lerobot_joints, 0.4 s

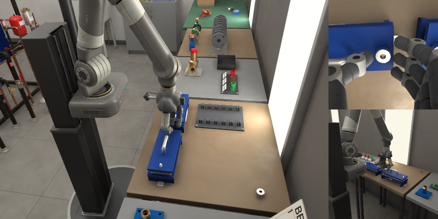R joints 20 10 2 138 -11 37 -105, 389 -110 955, 0 -1 -100, 20 98 -1, 34, tips 0 -29 176, 30 26 178, 0 28 178, -30 26 178. Torso joints 785. Base. Camera 483 -961 1647, -11 81 -58, 99 9 -5
{"j1.pos": 20.5, "j2.pos": 9.9, "j3.pos": 2.5, "j4.pos": 138.2, "j5.pos": -11.2, "j6.pos": 37.1, "j7.pos": -104.7, "grip.pos": 22, "thumb_x.pos": 0.0, "thumb_y.pos": -29.3, "thumb_z.pos": 176.0, "index_x.pos": 30.3, "index_y.pos": 25.9, "index_z.pos": 177.7, "middle_x.pos": 0.0, "middle_y.pos": 27.6, "middle_z.pos": 178.2, "ring_x.pos": -30.3, "ring_y.pos": 26.1, "ring_z.pos": 177.9, "t1.pos": 784.5, "forward.pos": 0.0, "left.pos": 0.0, "turn_left.pos": 0.0}

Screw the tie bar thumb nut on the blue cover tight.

{"j1.pos": 27.7, "j2.pos": 10.4, "j3.pos": 9.7, "j4.pos": 138.4, "j5.pos": -12.9, "j6.pos": 36.4, "j7.pos": -150.2, "grip.pos": 17, "thumb_x.pos": 0.0, "thumb_y.pos": -24.4, "thumb_z.pos": 176.1, "index_x.pos": 30.3, "index_y.pos": 22.4, "index_z.pos": 177.7, "middle_x.pos": 0.0, "middle_y.pos": 22.5, "middle_z.pos": 178.2, "ring_x.pos": -30.3, "ring_y.pos": 21.6, "ring_z.pos": 177.9, "t1.pos": 784.5, "forward.pos": 0.1, "left.pos": 0.0, "turn_left.pos": 0.0}
